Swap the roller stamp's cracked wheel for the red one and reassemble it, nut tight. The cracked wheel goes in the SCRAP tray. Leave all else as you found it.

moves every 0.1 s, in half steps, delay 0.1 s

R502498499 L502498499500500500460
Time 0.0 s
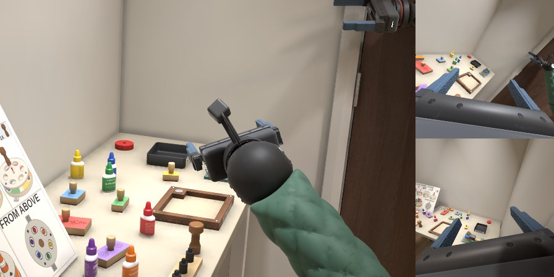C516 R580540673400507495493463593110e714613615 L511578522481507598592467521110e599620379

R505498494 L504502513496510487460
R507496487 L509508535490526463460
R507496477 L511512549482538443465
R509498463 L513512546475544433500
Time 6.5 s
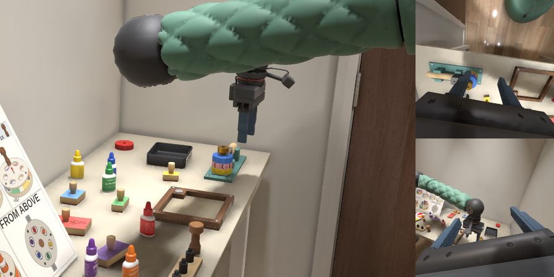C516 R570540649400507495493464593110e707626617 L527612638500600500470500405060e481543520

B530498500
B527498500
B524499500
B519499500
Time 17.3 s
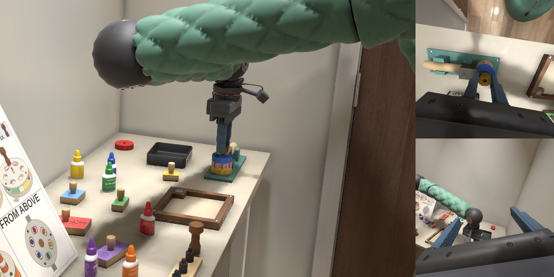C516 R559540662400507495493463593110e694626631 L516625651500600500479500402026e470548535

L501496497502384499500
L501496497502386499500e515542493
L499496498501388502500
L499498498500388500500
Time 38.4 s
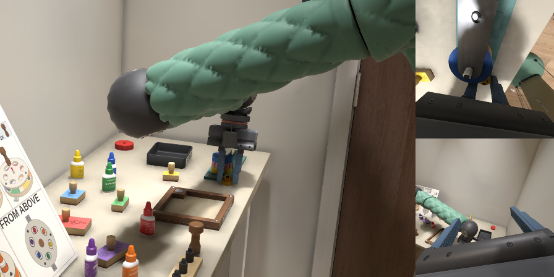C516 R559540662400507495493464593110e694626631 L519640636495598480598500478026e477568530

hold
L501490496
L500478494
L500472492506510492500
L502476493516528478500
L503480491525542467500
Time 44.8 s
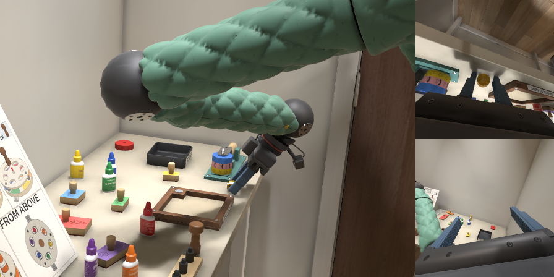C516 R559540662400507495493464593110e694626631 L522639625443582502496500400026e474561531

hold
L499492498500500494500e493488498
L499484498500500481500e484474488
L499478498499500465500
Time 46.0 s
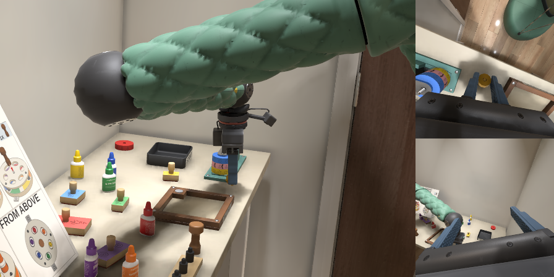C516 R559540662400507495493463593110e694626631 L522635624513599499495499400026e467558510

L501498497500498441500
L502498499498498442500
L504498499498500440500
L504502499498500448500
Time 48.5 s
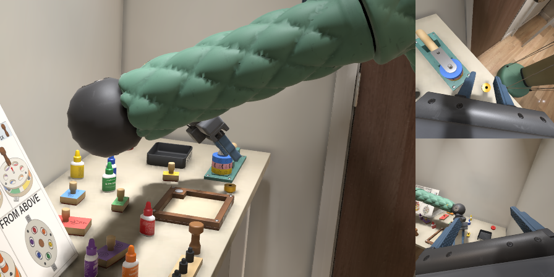C516 R559539662400507495493463593110e694626631 L521620632561575524545492411040e468565495

L493482578485434519500
L493494578487434519500
L492498576487434519500
L493508569487436519500
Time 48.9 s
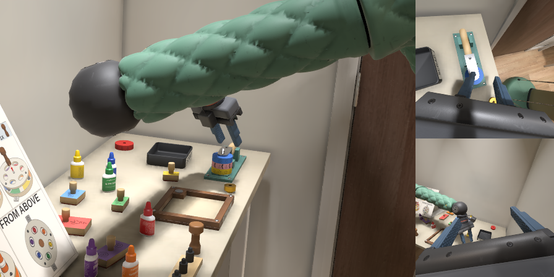C516 R559540662400507495493463593110e694626631 L520618648535585539581493441040e467560504

L491524559485434519500
L494532540488450514500
L498530520494472508500e515512539
L498524501
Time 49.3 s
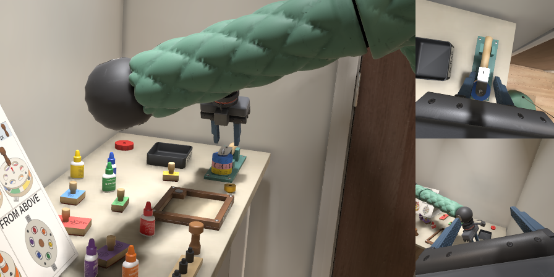C516 R559540662400507495493464593110e694626631 L518623659510591540597499477040e470561518

L501516496
L501512496
hold
hold
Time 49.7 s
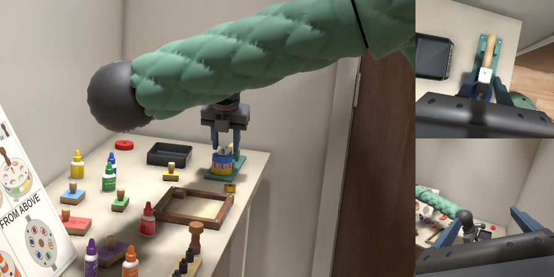C516 R559540662400507495493463593110e694626631 L518627659509591540598500478040e471562519

hold
L501498497500500500460
hold
hold
hold
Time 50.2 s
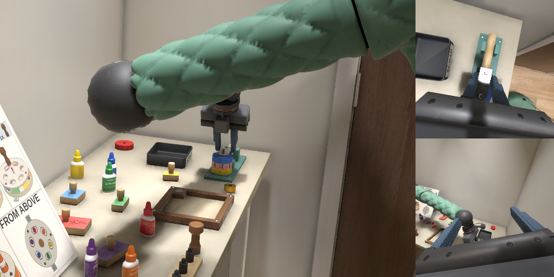C516 R559540662400507495493463593110e694626631 L518627659509591540598500478025e471563519

L499492498
L499474498
L498454492
L487450464
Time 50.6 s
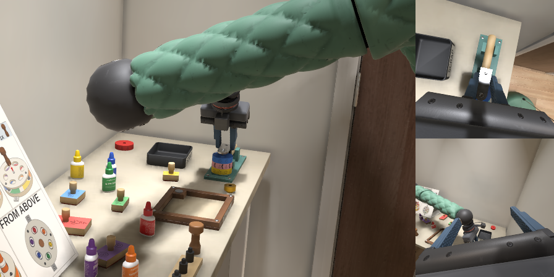C516 R559540662400507495493463593110e694626631 L518624659509591540598500478025e471562519

L473456433
L460476408
L458498400
L460530406
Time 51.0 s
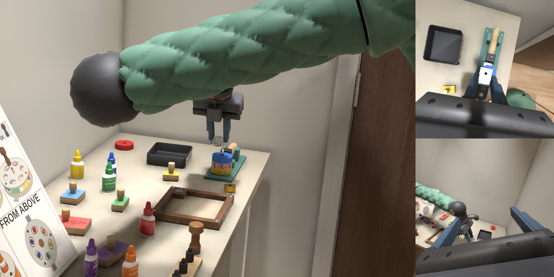C516 R559540662400507495493464593110e694626631 L513617648509591540598500479025e466557507

L467554422e497504432
L478576450
L489584472
L496570487
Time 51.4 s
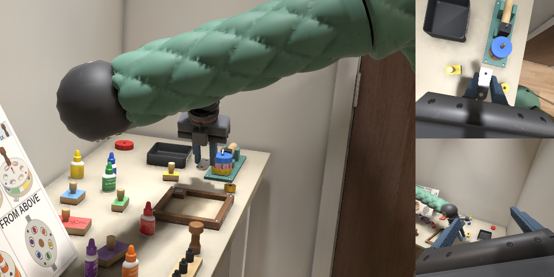C516 R559539662400507495493463593110e694626631 L505630632509591540598500478025e465558491

L501542496
L502524499
L504518499
L504508499
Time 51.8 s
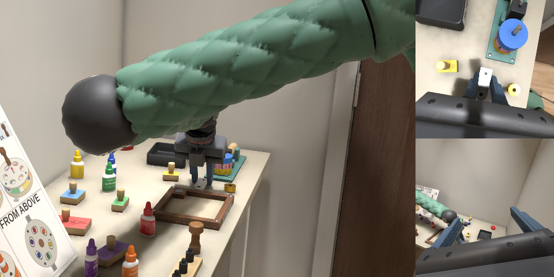C516 R559540662400507495493463593110e694626631 L505639631509591540598500478025e467563490

hold
L502498499
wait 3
L502498499500500500539
hold
hold
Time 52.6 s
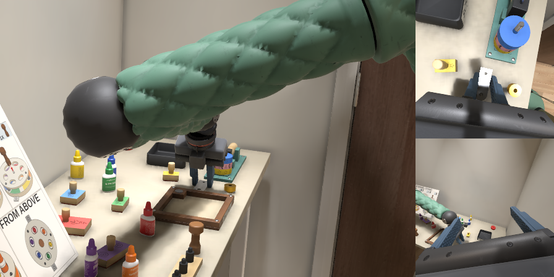C516 R559540662400507495493463593110e694626631 L505640631509591540598500478025e468563490

hold
hold
hold
L502490499
L502478499
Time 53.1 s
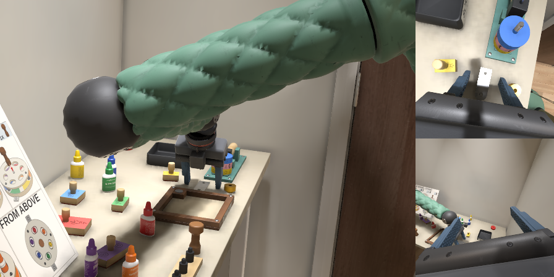C516 R559540662400507495493463593110e694626631 L505640631509591540598500478064e467563490

L503454501500494500500
L503428503498482501500
L509412516498474501500e491478526
L519412534498470501500e494482548
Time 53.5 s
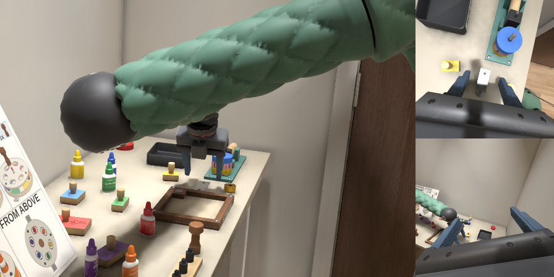C516 R558540662400507495493463593110e694626631 L505632631507591540599500484064e466561490

L529432554498468501500
L539462570497468499500
L541492575498468501500
L538520568498470501500
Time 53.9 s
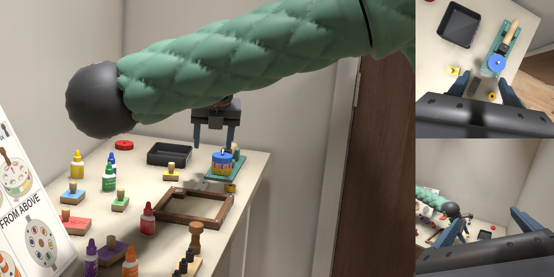C516 R559540662400507495493463593110e694626631 L510619641498592539600499506064e467560502

L529538545498478501500
L515540520
L504534501
L498528494
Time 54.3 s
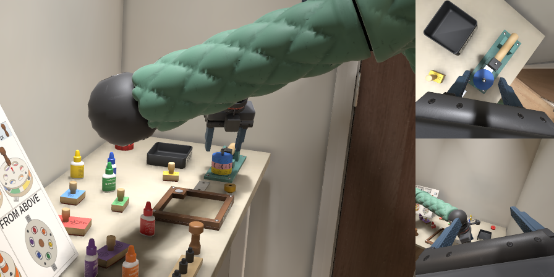C516 R559540663400507495493464593110e694626631 L516625652492593537598500521064e472567515

L499518496
hold
hold
hold
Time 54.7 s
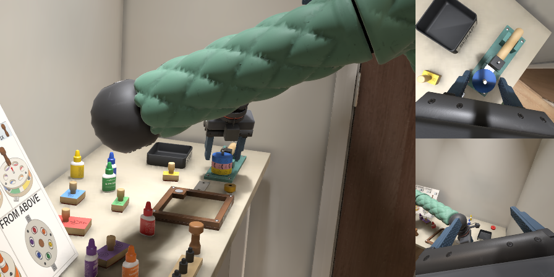C516 R559540662400507495493463593110e694626631 L516630652492592537598500521064e473569514

hold
L501496497500498500474
hold
hold
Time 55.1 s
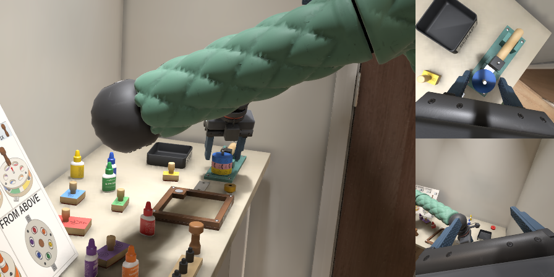C516 R559540662400507495493463593110e694626631 L516630652492593537598500522060e473569514

hold
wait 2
L499490498e496492508
L499476498
L499460498
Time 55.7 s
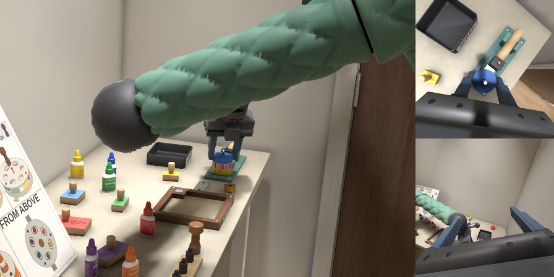C516 R559540662400507495493463593110e694626631 L516629652492593537598500522048e473569515

L501450497
L486450496
L456452495500498500500
L429464493500496500500
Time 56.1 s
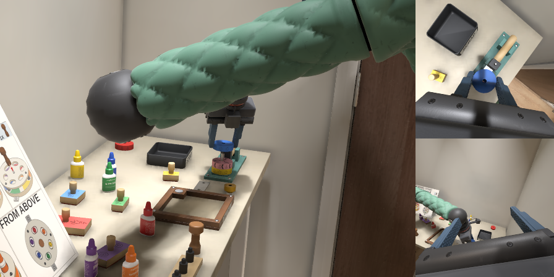C516 R559540662400507495493463593110e694626631 L515621652492592537598500522048e471565515

L409480491500496500500
L403496491500496500500
L396498491503496501500
L403502491501496502500e490484482
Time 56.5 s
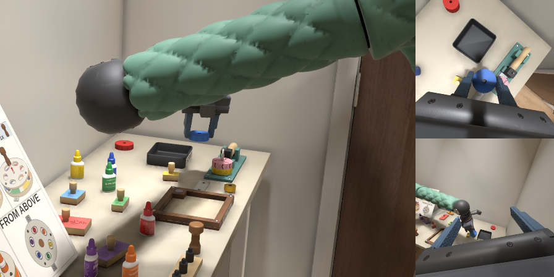C516 R559540662400507495493463593110e694626631 L498617651491593537597500524048e468560509

L405508490500494500500e492486488
L416524493
L427546494500496500500
L448564495501496502500
